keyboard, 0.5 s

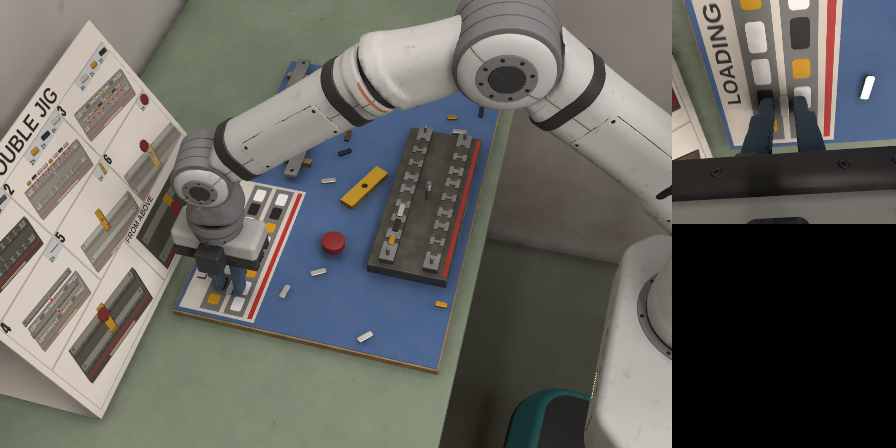R -172 964 690, 0 100 0, 96 0 -27, 18. Camera 991, -2 77 63, 100 3 0

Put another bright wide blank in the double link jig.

> x18
